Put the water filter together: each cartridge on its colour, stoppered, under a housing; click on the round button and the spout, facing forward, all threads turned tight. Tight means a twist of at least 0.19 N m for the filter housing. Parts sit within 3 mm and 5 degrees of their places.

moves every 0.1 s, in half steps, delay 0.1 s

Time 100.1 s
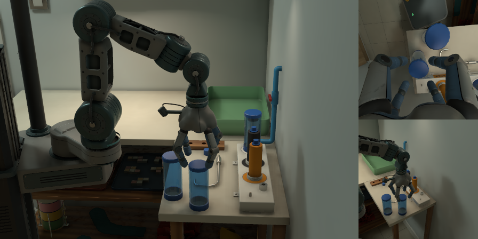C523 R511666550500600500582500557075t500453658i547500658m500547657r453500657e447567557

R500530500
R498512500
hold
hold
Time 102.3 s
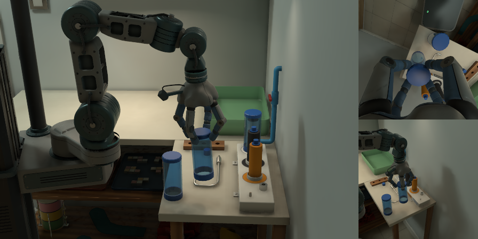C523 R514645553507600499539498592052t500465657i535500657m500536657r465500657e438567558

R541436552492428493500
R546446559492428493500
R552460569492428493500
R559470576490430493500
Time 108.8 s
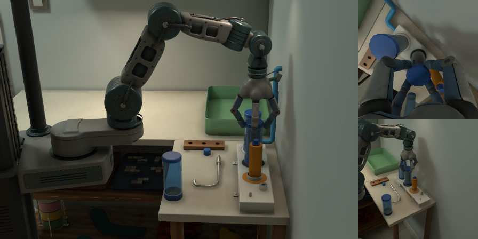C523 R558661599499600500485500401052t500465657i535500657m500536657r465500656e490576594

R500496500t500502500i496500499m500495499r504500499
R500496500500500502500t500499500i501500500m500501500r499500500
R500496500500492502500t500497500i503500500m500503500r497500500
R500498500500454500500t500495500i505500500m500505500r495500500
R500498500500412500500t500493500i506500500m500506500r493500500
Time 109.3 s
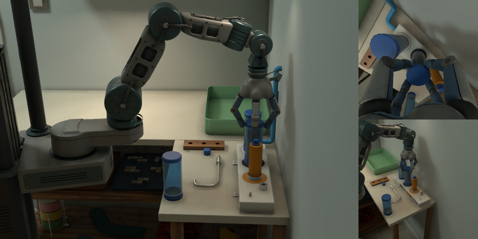C523 R558661599498600500487500401056t500463657i538500657m500538657r462500657e490576594

R500500500502390500500t500495500m500504500r495500500
R500500498502386502500
R500500498502384500500
R500500500502384500500
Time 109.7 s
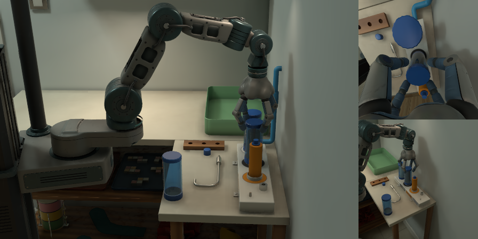C523 R558661599499600499555500416067t500457657i543500657m500543657r456500657e490576592

R500500502502384500500
R500500500500386502500
R500500500500386500500
R500500500502386500500
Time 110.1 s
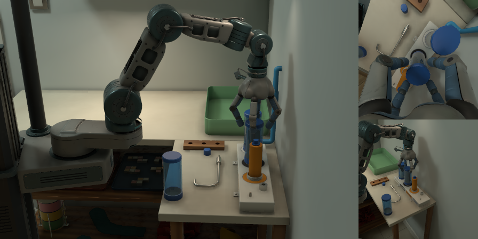C523 R558661599499600499599501485068t500457657i544500657m500543657r456500657e490577589

R500500500502386502500
R500500500500386502500
R500500500502384500500
R500500500502384500500
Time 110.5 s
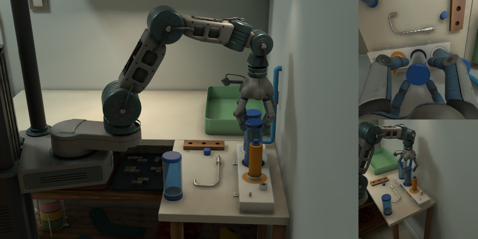C523 R558661599499600499578501563068t500457657i544500657m500543657r456500657e490578587

R500500498502386500500
R500500500500386500500
R500500500500386500500
R500500500502386500500
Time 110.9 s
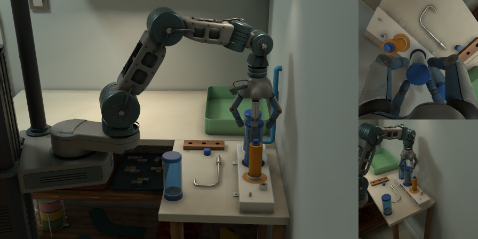C523 R558661599499600500506500600068t500457657i544500657m500543657r456500657e490578584

R500500500502384502500
R500500500502392500500t500505500i495500500m500495500r505500500
R498500500500428498500t500511500i489500500m500489500r511500500
R498500500500476498500t500511500i489500500m500489500e495502490
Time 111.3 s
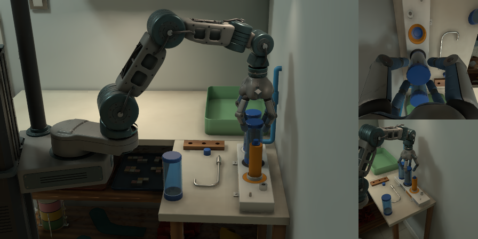C523 R558661599499600500431499573066t500458657i543500657m500543657r457500657e491579583

R500500500500538498500t500501500i499500500m500499500r501500500
R500500500500586500500t500503498i494500498m500494498r505500498
R500502500500610500500t500508496i487500495m500486495r513500495
R500500500500616500500t500511496i483500494m500482493r517500494
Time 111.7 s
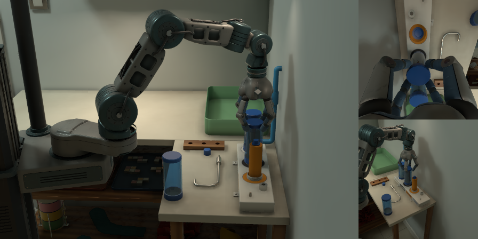C523 R558661599500600500445500583054t500464657i537500657m500537657r463500657e490579582

R500500500500616498500r515500495
R500500500500616500500m500484494
R500498500500616500500
R500500500500616500500
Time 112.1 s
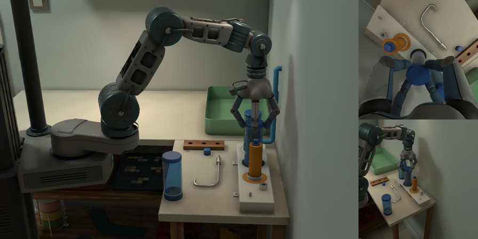C523 R558661599500600500524500597052t500465656i535500657m500535657r464500656e490578584

R500500500500614500500
R500498500500614500500
R500500500500616500500
R500500500500616500500
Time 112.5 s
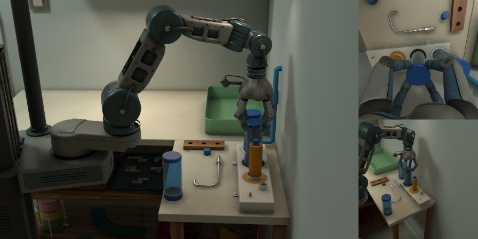C523 R558661599500600500588500547052t500465656i535500657m500535657r464500656e490577586

R500498500500614500500
R500500500500614500500
R500500500500616500500
R500500500500616500500e501500508
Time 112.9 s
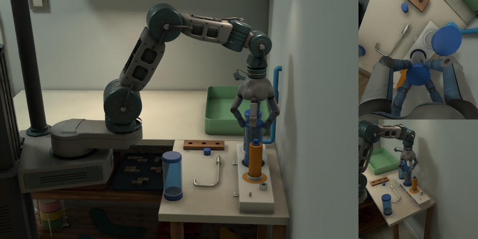C523 R558661599500600500594500467052t500465656i535500657m500535657r465500656e489576589

R500500500500614500500
R500498500500614500500
R500500500500616500500
R500500500500608500500t500507498i488500496m500488496r511500497
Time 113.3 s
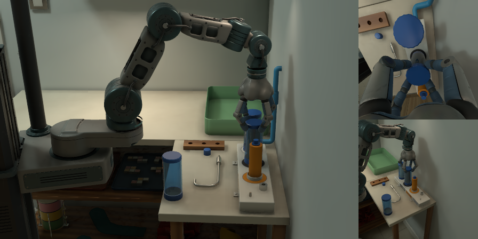C523 R558661599500600500539500408052t500465656i535500657m500535657r464500656e489576591

R500498500500572500500t500502499i496500499m500496499r504500499
R500498500500532500500t500499500i501500500m500501500r499500500
Rt500497500i503500500m500503500r497500500
R500500500500502500500t500495500i505500500m500505500r495500500
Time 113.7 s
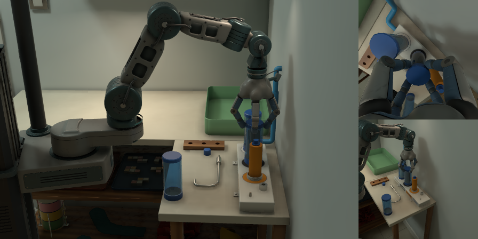C523 R558661599500600500486500401054t500463657i536500657m500537657r463500657e489576594

Rt500494500i507500500m500506500r494500500
Ri505500500
hold
R500500500500476500500
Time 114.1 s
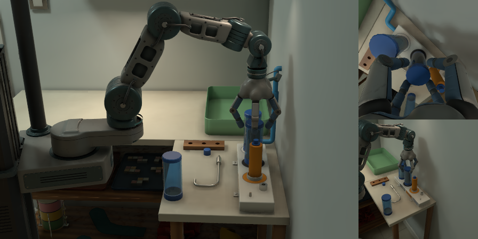C523 R558661599500600500485500401066t500457657i543500657m500542657r457500657e489576594

R500500500500434500500t500500501r500500501
R500500500500402500500
R500500500500392500500
R500500500500390500500
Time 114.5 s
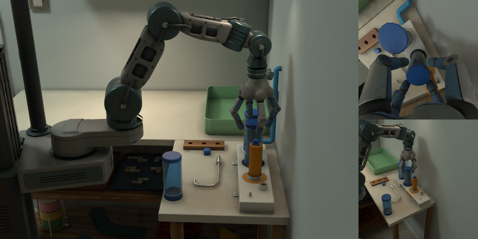C523 R558661599500600500525500403068t500457657i543500657m500543657r456500658e489576592

R500500500500390500500
R500500498500390500500
R500500500500390500500
R500498500500390500500
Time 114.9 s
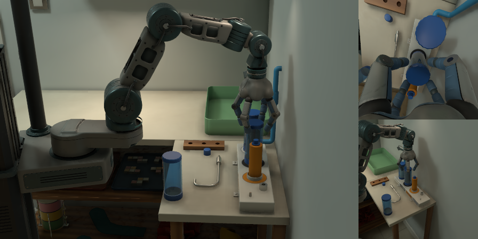C523 R558661599500600500587500450068t500457658i543500657m500543657r457500658e489576590

R500498500500390500500
R500500500500390500500e501506482
R500500500500390500500
R500500498500390500500
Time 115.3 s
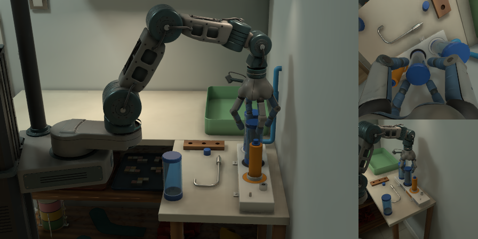C523 R558661599500600500596500527068t500457658i543500657m500543657r457500658e490577587

R500500500500392500500
R500500502500392500500
R500500500500390500500
R500500498500390500500
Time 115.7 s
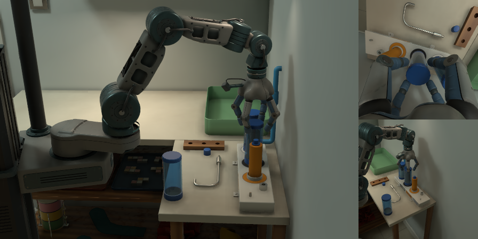C523 R558661599500600500548500588068t500457658i543500657m500543657r457500658e490578585

R500500500500390500500
R500500500500390500500
R500500500500390500500
R500500500500390500500
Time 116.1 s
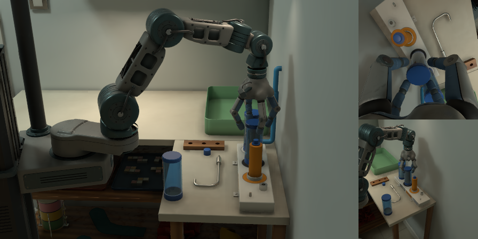C523 R558661599500600500471500596068t500457658i543500657m500543657r457500658e490579583

R500500500500390500500
R498500500500412500500t500512500i489500501m500489501r513500500
R500500500500452500500
R500500500500506498500t500506499i489500500m500489500r506500499
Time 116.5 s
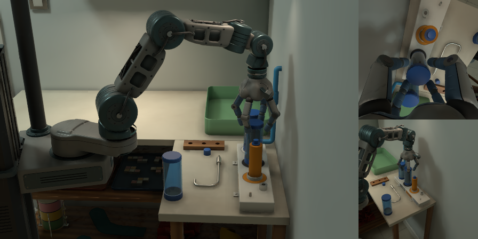C523 R558661599500600500414500551063t500460658i541500657m500541657r459500658e490580581

R500500500500562500500t500502499i498500499m500498499r503500499
R500500500500598500500t500507497i492500496m500491496r511500496
R500500502500610500500t500512496i485500494m500484494r518500494
R500500502500610500500t500514495i480500493m500479492r522500492
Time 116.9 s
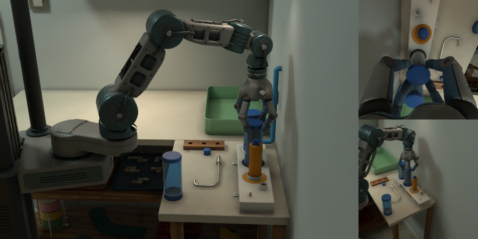C523 R558662599500600500434500575053t500464658i536500658m500537658r464500658e490579582

R500500500500610500500i481500493m500480493e500498502
R500498502500610500500
R500498500500610500500
R500498502500610500500
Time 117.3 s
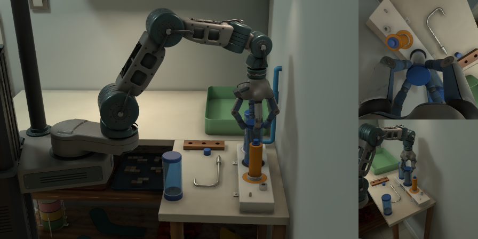C523 R558662599500600500508500600051t500465657i535500657m500536657r465500658e490578583

R500498502500610500500
R500498500500610500500
R500498500500610500500
R500500500500610500500
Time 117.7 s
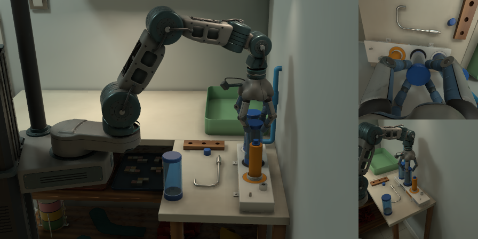C523 R558662599500600500577500564051t500465657i535500657m500535657r465500658e490577585

R500500500500610500500
R500498502500610500500
R502498500500610500500
R502500500500610500500
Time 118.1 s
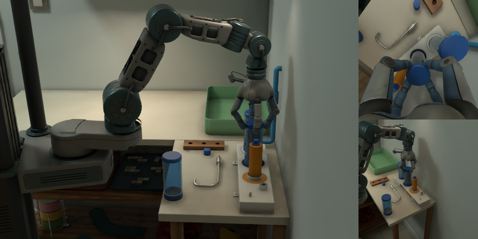C523 R558662599500600500600500490051t500465657i535500657m500536657r465500658e489576588

R500500500500610500500
R500498500500610500500
R500498500500610500500e500500506
R500500500500610500500
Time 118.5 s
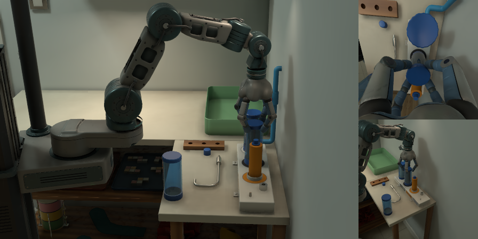C523 R558662599500600500563500422051t500465657i535500657m500536657r465500658e489576591

R500500500500610500500
R500498500500588500500t500507498i490500497m500490497r511500497
R500498500500548500500t500501500i499500500m500501500r499500500
R500498500500518500500t500498500i502500500m500502500r498500500
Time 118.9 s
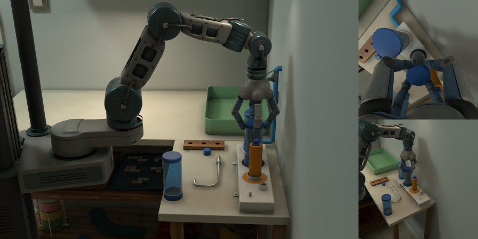C523 R558662599499600500493500400051t500465657i535500657m500536658r465500658e490576593

Rt500496500i504500500m500504500r496500500
Rt500492500i508500500m500507500r492500500
hold
Rt500496500i504500500m500504500r496500499
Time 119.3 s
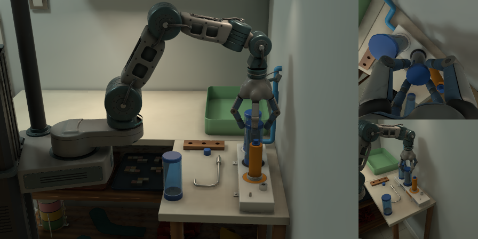C523 R558662599499600500485500401061t500460658i540500658m500540658r460500658e490576594

R500500500500492500500m500501500
R500500500500456500500
R500500500500416500500
R500500498502394500500
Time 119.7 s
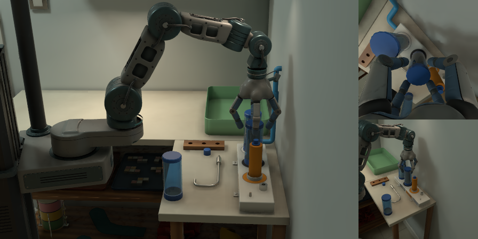C523 R558662599500600499498499400069t500456658i544500658m500544658r456500657e490576593

R500500500502390500500
R500500500500390500500
R500500500500390500500
R500500500500392500500
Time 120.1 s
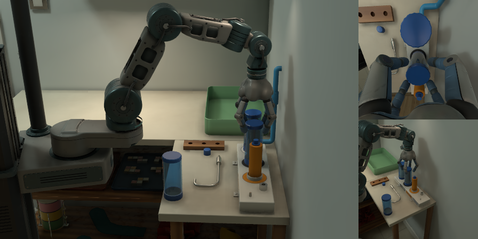C523 R558662599500600500569500427069t500456658i544500658m500544658r456500657e490576591

R500500500500392500500
R500500500500390500500
R500500500500390500500
R500500498500390500500
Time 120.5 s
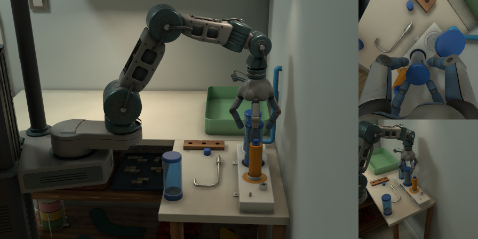C523 R558662599500600500600500498069t500456658i544500658m500544658r456500657e490577588

R500500500500390500500
R500500500500390500500
R500500500500390500500
R500500500500390500500
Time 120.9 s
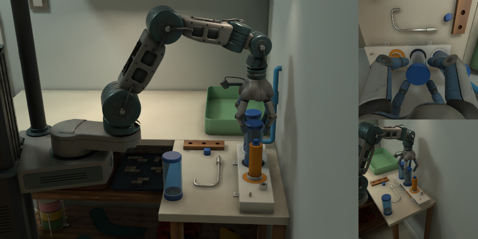C523 R558662599500600500571500570069t500456658i544500658m500544658r456500657e490577586

R500500500500392500500
R500500500500392500500
R500500500500390500500
R500500500500390500500e501508486
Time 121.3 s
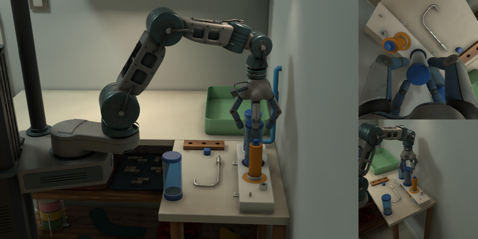C523 R558662599500600500500500600069t500456658i544500658m500544658r456500657e490578584

R500500500500390500500
R498500500500390500500
R500500500500398500500t500506500i494500500m500493500r506500500
R500500500500432500500t500512500i488500500m500487500r512500500
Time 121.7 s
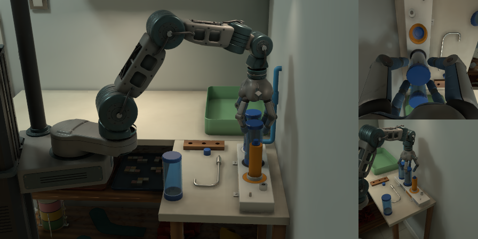C523 R558662599500600500429500570069t500456658i544500658m500544658r456500657e490580582

R500498500500476498500t500512500i488500500m500488500r512500500
R500500500500534498500t500505500i494500500m500494500r505500500
R500500500500582500500t500503498i495500498m500494497r503500498
R500500500500606500500t500508497i488500496m500487495r511500496
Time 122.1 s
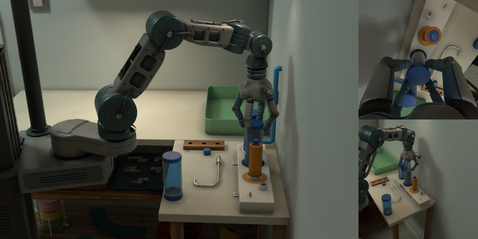C523 R558662599500600500416500554053t500464659i536500659m500537659r464500658e490580581

R500500500500612500500t500513495i481500492m500480492r518500493
R500500500500612500500t500514495i480500492m500479492r519500493
R500500500500610500500t500513495
R500498502500610500500
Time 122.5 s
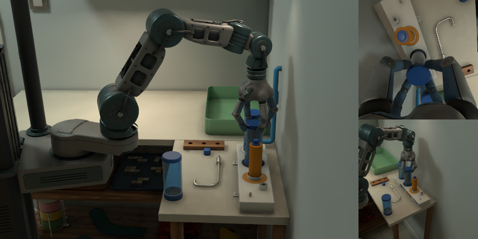C523 R558662599500600500479500598051t500465657i535500658m500536658r465500657e490579583

R500498502500610500500
R500498500500610500500
R500498500500610500500e500498504
R500498500500610500500
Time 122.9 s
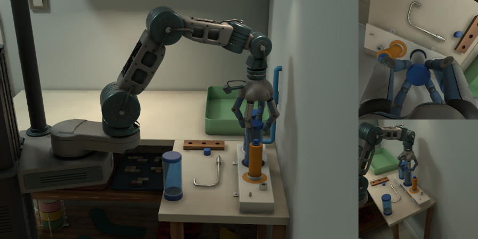C523 R558662599500600500555500584051t500465657i535500658m500535658r465500657e490578585

R500498500500610500500
R500498500500610500500
R500498500500610500500
R500498500500610500500
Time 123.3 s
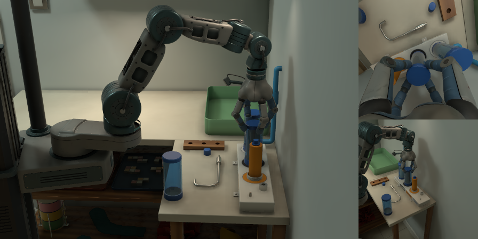C523 R558662599500600500598500519051t500465657i535500658m500535658r465500657e490577587

R500498500500610500500
R500498500500610500500
R500498500500610500500
R500498500500610500500
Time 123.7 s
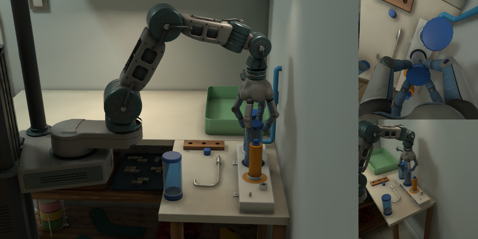C523 R558663599500600500583500444051t500465657i535500658m500535658r465500657e490576590

R500500500500610500500
R500500500500610500500
R500498500500602500500t500509497i486500495m500484495r514500496
R500498500500568500500t500503499i495500499m500495499r505500499
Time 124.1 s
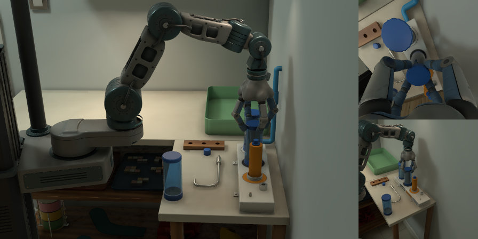C523 R558663599500600500517500402051t500465657i535500658m500535658r465500657e490576593

R500498500500532500500t500499500i501500500m500501500r499500500
Rt500497500i503500500m500503500r497500500
Rt500495500i505500500m500505500r495500500
Rt500492500i508500500m500508500r492500500
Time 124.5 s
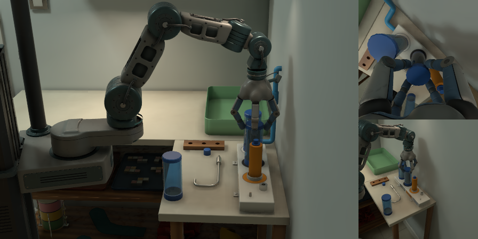C523 R558662599500600500485500401056t500463657i537500658m500538658r463500658e490576594

Rt500494500i506500500m500505499r495500500
Rt500497500
R500500500500478500500
R500500500500440500500e501502484
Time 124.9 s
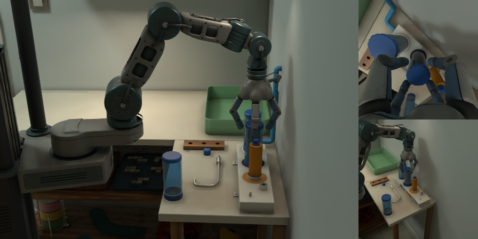C523 R558662599500600500485500401069t500456657i544500658m500544658r456500658e490576594

R500500500500412500500
R500500498500402500500i499500500
R500500500500400500500
R500500500500400500500
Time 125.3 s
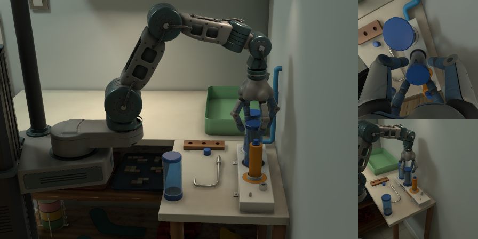C523 R558662599500600500539500408069t500456657i544500658m500544657r456500658e490576591

R500500500500400500500
R500500500500400500500
R500500500500400502500
R500500500500400502500
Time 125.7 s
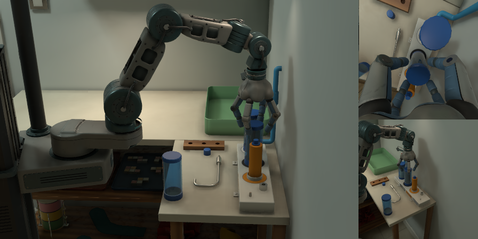C523 R558663599500600500590499457069t500456657i544500658m500544657r456500658e490577589

R500500500500400500500
R500500500500400500500
R500500500500400500500
R500500500500400500500
